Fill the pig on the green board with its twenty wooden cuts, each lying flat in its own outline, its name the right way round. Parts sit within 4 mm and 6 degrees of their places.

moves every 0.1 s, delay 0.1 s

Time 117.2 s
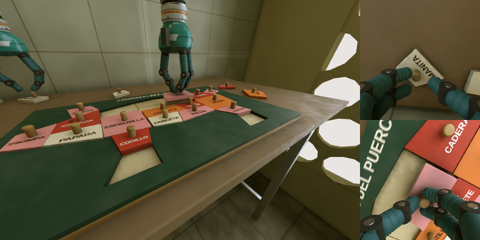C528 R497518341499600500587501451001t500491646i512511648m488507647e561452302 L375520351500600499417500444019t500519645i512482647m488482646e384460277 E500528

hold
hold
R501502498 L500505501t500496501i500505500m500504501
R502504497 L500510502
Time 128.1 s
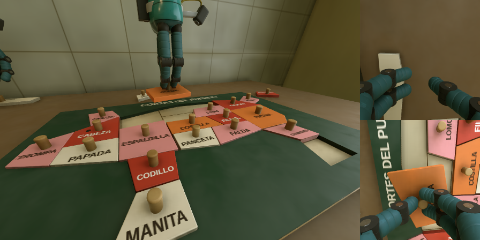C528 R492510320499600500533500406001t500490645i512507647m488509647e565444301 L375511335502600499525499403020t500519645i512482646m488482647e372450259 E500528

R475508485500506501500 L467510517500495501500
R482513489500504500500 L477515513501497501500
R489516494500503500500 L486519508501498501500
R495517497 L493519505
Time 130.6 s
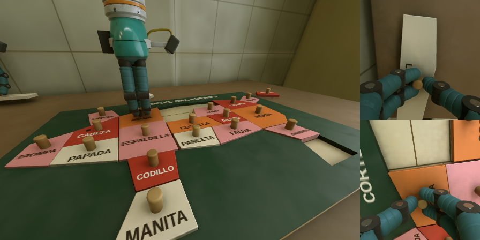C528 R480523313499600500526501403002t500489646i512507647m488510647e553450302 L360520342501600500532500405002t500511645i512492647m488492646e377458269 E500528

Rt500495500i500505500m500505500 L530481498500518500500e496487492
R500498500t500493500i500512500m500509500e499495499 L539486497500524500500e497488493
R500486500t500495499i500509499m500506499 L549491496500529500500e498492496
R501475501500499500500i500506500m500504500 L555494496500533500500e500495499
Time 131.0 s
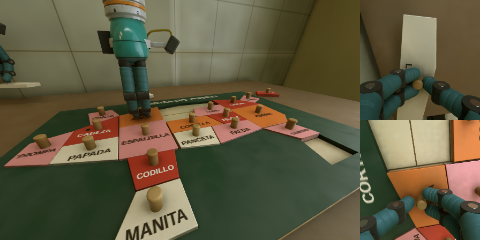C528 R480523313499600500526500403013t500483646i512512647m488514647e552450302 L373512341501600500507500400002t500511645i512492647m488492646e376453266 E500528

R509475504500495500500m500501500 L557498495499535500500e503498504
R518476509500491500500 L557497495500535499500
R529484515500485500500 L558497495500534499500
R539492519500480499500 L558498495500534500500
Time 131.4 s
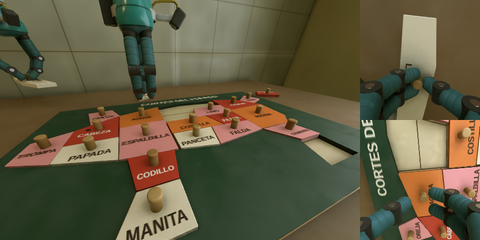C528 R484512315499600500533501406021t500481645i512519647m488518647e557444301 L398510339500600500456500410002t500511645i512492647m488492646e377451267 E500528

R548496524499476499500 L558498496500535500500
R553496527499472500500 L557499495499535500500e516501519
R555497528500471500500 L557500495499534500500e519501521
R555498528500471500500 L558500495500534499500e522503523
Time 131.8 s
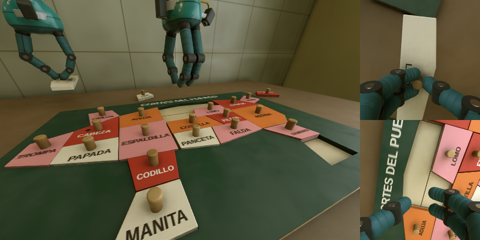C528 R504509325499600500564500423021t500481645i512519647m488518647e574445300 L423509336500600500416500445002t500511645i512492647m488492646e382452274 E500528

R555499528500471500500 L557500495500534499500e524504523
R555498529501470500500 L557500495500534500500e528503524
R556499528501470499500 L558501495500534500500e533504525
R556500528500471499500 L558502495499535499500e535505524
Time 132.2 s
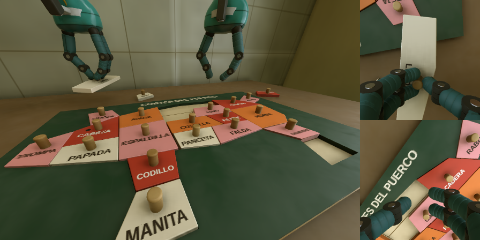C528 R528508338499600500591501458021t500481645i512519647m488518647e590447296 L449509334500600500400500495002t500511645i512492647m488492646e393453285 E500528

R555501528500471500500 L558502495499535499500e537505522
R555503528500471500500 L557503494500534500500e541504521
R555502528500470499500 L557501495501534500500e543503518
R554504527500471499500 L556503494500534499500e544504516
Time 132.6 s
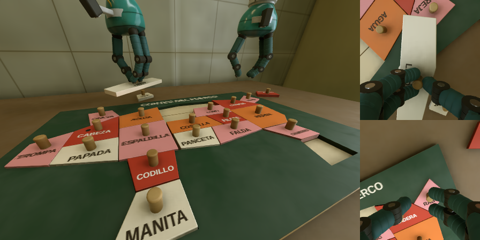C528 R553508350499600500600501501021t500481645i512519647m488518647e599449292 L474510332500600499412500547002t500511645i512492647m488492646e410455295 E500528

R550504526501473500500 L552504495500531499500e544503513
R545505523501476500500 L546504496500528500500
R535509518501480499500 L537507496500522500500
R525516512500485499500 L526513497500516499500
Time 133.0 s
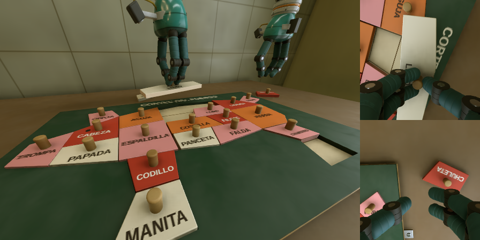C528 R575510362499600499592501540021t500481645i512519647m488518647e600452292 L497511330499600499444500583002t500511645i512492647m488492646e429457301 E500528

R515520508500491500500 L516516498500510499500
R507520505501496500500 L508517499500505500500
R503513502 L503511500
hold
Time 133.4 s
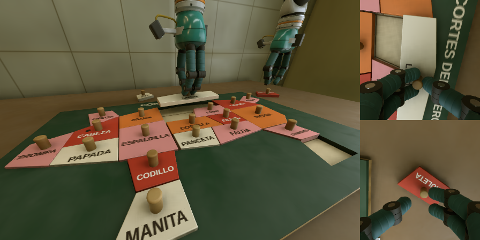C528 R583519366499600499584501554021t500481645i512519647m488518647e598457293 L506518329499600499459501591002t500511645i512492647m488492646e437461302 E500528

hold
hold
R500506500t500504500i500495500m500496500 L500501499500501500500
R500511500t500505500i500494500m500495500 L501503498
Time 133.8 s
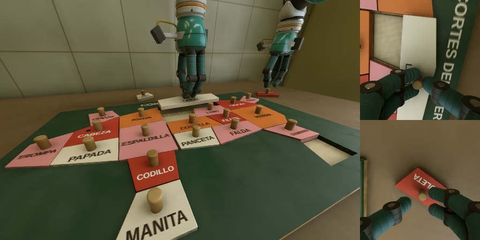C528 R583520366500600500584500554021t500481645i512519647m488518647e599458293 L506519329499600499459501591002t500511645i512492647m488492646e437461302 E500528

R500512499t500505500i500494500m500495500 L500503498
R500510500t500505500i500494500m500495500 L500503499
R500507500t500505500i500494500m500495500 L500506500
Rt500505500i500494500m500495500 L500509500
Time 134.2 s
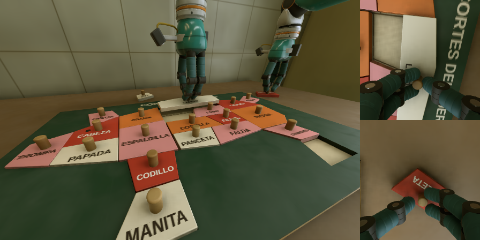C528 R584524366500600500584500554010t500486645i512512647m488513647e599460293 L506520328499600499460501592002t500511645i512492647m488492646e436462302 E500528

R501501500t500505500i500494500m500494500 L500508501
Rt500501499i500498499m500498499 L500506501
Rt500504498i500497498m500497498 L500503501
hold
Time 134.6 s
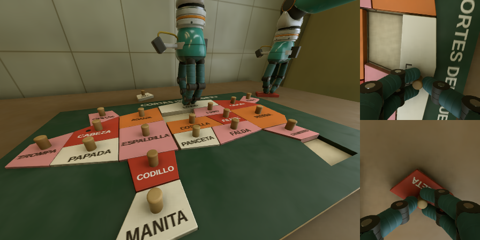C528 R584525366500600500584500554003t500489646i512508648m488509647e599460293 L506524329499600499460501592002t500511645i512492647m488492646e437464302 E500528

Rt500505498i500495498m500496498
Rm500496499
R499498500 Lt500497499m500503499
R499487500 Lt500499500i500501500m500501500
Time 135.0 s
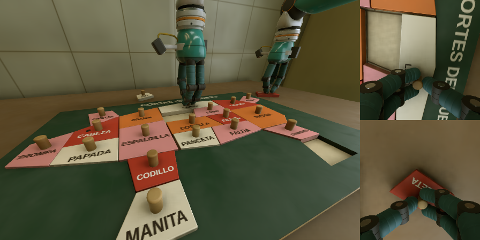C528 R584525366500600500584500554002t500489645i512508647m488509646e599460293 L506524329499600499460501592002t500511645i512492647m488492646e437464302 E500528

R499475499 Lt500501500i500499500m500499500
R493472496500506500500 Lt500502500i500498500m500498500
R486476492499514500500 Lt500504500i500496500m500496500
R477480487500522500500 Lt500505500i500495500m500495500
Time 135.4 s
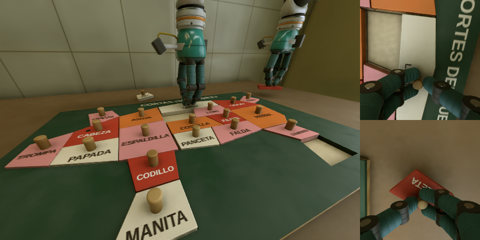C528 R582517365500600500586500551001t500489645i512507647m488509647e599456293 L506524329499600499460501592004t500512645i512492647m488491647e437464302 E500528

R469485481500529500500 L500498500t500506500i500490500m500491500
R462490477500535500500 L500487500t500504500i500492500m500493500
R458494475499540500500e501489497 L499476501i500495500m500496500
R455497474499543500500 L495473504500499500500
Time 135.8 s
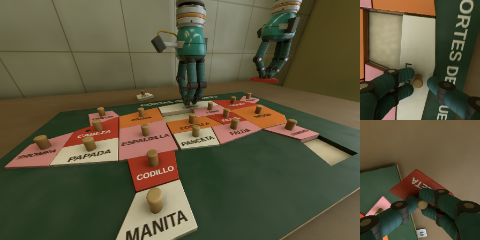C528 R569510357500600500599500511001t500489645i512507647m488509647e602451290 L506521329499600499460501592017t500518645i512484647m488483647e437463302 E500528

R455498473500543500500 L489476508500497500500
R456499473500543500500 L483485513500495500500
R456499474500543500500 L478493518500493500500e487493498
R455500474499543500500 L472498522500492500500
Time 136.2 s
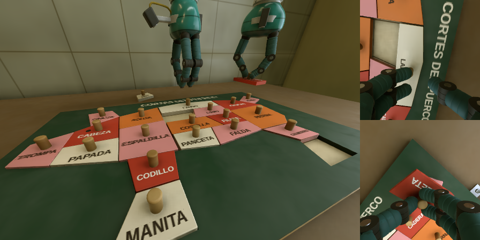C528 R550509345500600500586500449001t500489645i512507647m488509647e600448291 L501512332500600499456500590019t500519645i512482647m488482647e434458301 E500528

R455500473499543501500 L469498525500491500500
R456501473500542501500e481492508 L468499526500490500500
R456501474500542500500e478491508 L468499526501490500500
R456503473500543500500e474493509 L467501526501490500500
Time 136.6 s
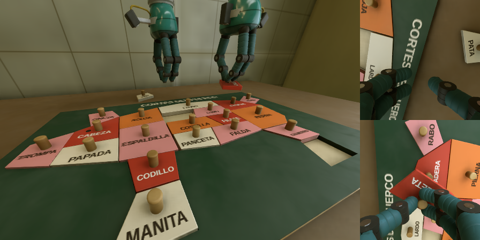C528 R530509333500600500538500408001t500489645i512507647m488509647e593445294 L488510343500600499444501583019t500519645i512482647m488482647e428457300 E500528

R457503474500542500500 L468502525500490500500
R460505476499539500500 L470504523500491500500
R464505479500535500500 L475504521501492500500
R472509483500528500500 L480508516501494500500
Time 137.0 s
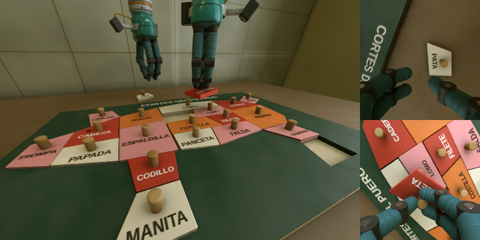C528 R511511322500600500477500403001t500489645i512507647m488509647e581442298 L474511354500600499432501573019t500519645i512482647m488482647e424458299 E500528

R480513487500520501500 L485514512500496501500
R488517492500513501500 L491519508500497501500
R494517497500507500500 L497520504
R497511499 L499513501
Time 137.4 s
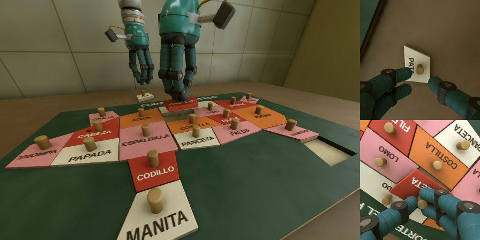C528 R502516316500600500447500415001t500489645i512507647m488509647e573444300 L467517360500600500427500568019t500519645i512482647m488482647e423461300 E500528

hold
hold
hold
R500501500 L499505500t500496500i500505500m500504500
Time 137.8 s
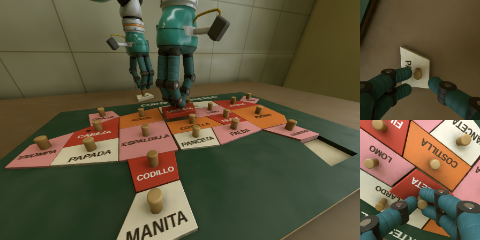C528 R501519315500600500445500416001t500489645i512507647m488509647e572445300 L467520360500600500427500568019t500519645i512482647m488482647e423463300 E500528

R500502500 L499510499t500495500m500505500
R500503500 L499511499i500505500m500505500
R500503501 L500510500t500495500i500506500m500505500
R500506501 L500507500t500495500i500505500m500505500
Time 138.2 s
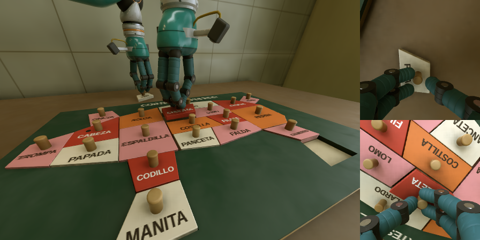C528 R501520315500600500445500416001t500489645i512507647m488509647e572446300 L467524360500600500427500568011t500515645i512486647m488486647e423464299 E500528

R500509500 L500503500i500506500m500505500
R499508500 L500501500t500495500i500506500m500505500
R499505500 Lt500498499i500502499m500502499
R500503500 Lt500497498i500503498m500502498
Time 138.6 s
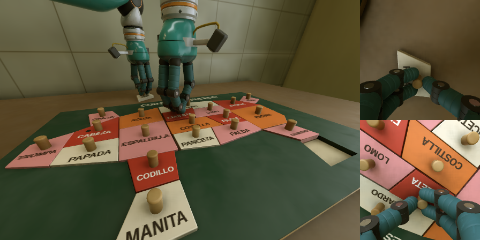C528 R500523315500600500445500416001t500489645i512507647m488509647e571448301 L467525360500600500427500568002t500511646i512491648m488491647e423465299 E500528

Lm500502498
Lt500495499i500505499m500505499
Lt500495499
Ri500497499 L500497500
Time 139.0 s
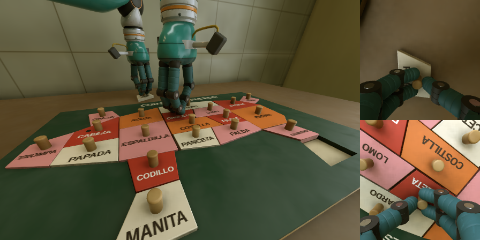C528 R500523315500600500445500416001t500489645i512507647m488509647e571448301 L467526360500600500427500568002t500511645i512492647m488491646e423466299 E500528

Rt500501499i500500499m500500499 L500487500e499490500
Rt500496500i500507500m500505500 L500476500e499484500
Rt500492500i500511500m500509500 L500476500
Rt500492500i500511500m500509500 L501481500
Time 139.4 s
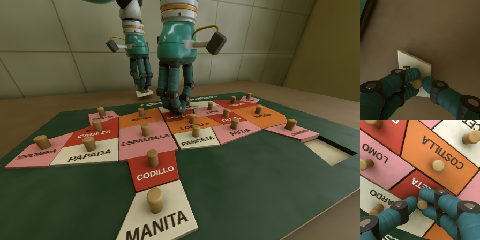C528 R501523315500600500445500416003t500489645i512508646m488509646e571448301 L467520360500600500427500568001t500510646i512492648m488492647e422462299 E500528

L500484500
R500498500i500503500m500503500 L500485499
R500487500 L503491491500501500500
R501475500 L508495482500502500500
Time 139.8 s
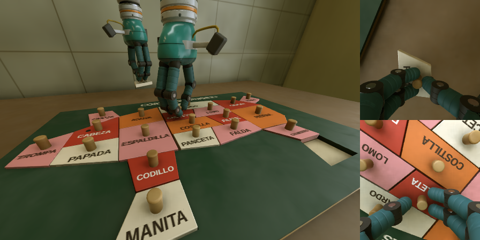C528 R501523315500600500445500416020t500481645i512518646m488518646e571448301 L467512359500600500427500568001t500510646i512492648m488492647e423458299 E500528

R508472499500502500500e510481494 L515496471500504500500
R518476498500504500500 L521496461500506500500
R530484497500506500500 L527496454500507500500
R540491496499509500500 L532497450499507500500e497495499
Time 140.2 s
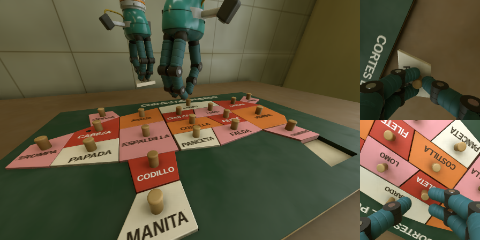C528 R506512315499600500442500419020t500481645i512518646m488518646e580440297 L475511344500600501432499573001t500510646i512492648m488492647e416457297 E500528

R549495495499511500500 L537496449499507500500
R554496494500512500500 L541496450499508500500
R557497493500512500500 L544497453499508500500
R557498493499513499500e546494469 L546499456499508500500
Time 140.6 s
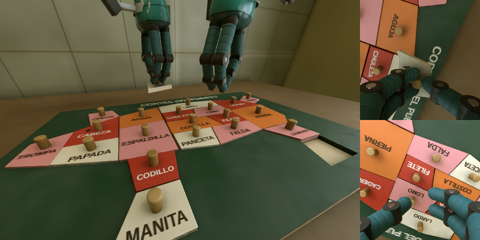C528 R525509313499600500431499428020t500481645i512518646m488518646e595439291 L489509325499600500440499580001t500510646i512492648m488492647e419455298 E500528

R557499494499513499500 L549500459499508499500
R556499494500512500500 L551500462500508499500
R557501493500512500500 L553501465500508500500e550497503
R557501493499513499500 L555501468499508500500e554497500
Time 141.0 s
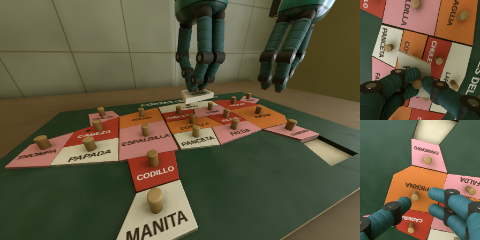C528 R550509310499600500418499443020t500481645i512518646m488518646e615438276 L510509306500600500450500587001t500510646i512492648m488492647e436456301 E500528

R556502494499513499500 L557502472499508500500e556499495
R555504494500512499500 L557504476500508500500e557500491
R551504494500511499500 L554503480500507499500e553499487
R546505494500510500500 L548506483500506500500
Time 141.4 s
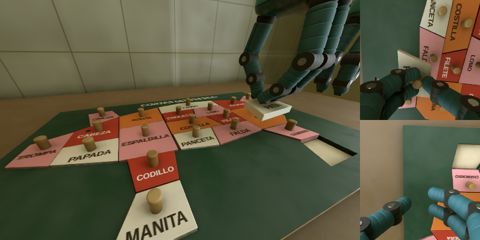C528 R578510307500600500408500462020t500481645i512518646m488518646e631439254 L538510293499600500462500593001t500510646i512492648m488492647e467455298 E500528

R536502496500508500500 L538508489500505499500
R526504497500506499500 L528515493500504499500
R515502499500504499500 L517518497
R508501500 L509518498
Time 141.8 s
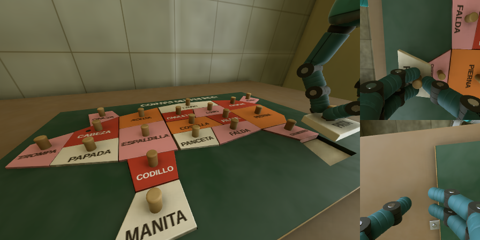C528 R592512305500600500404499471020t500481645i512518646m488518646e634440246 L552514289499600499468500595001t500510646i512492648m488492647e478457294 E500528

L503512500
R501500500
hold
hold
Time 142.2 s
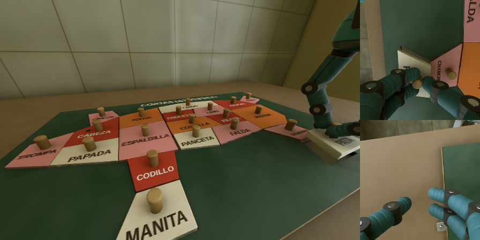C528 R594512305500600500404500473020t500481645i512518646m488518646e635440245 L555519288499600500469500595001t500510646i512492648m488492647e481460292 E500528

L500501499500501500500
L499502499500502500500
L499503499
L500504500
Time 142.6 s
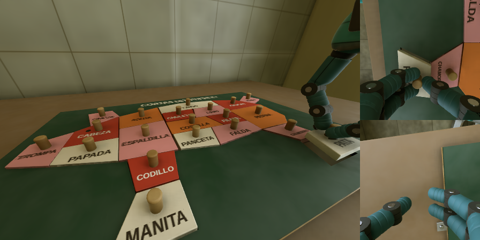C528 R594512305500600500404500473020t500481645i512518646m488518646e635440245 L554520288499600500470500596001t500510646i512492648m488492647e480460293 E500528

L500506500
L500508500
L500507500
L500505500
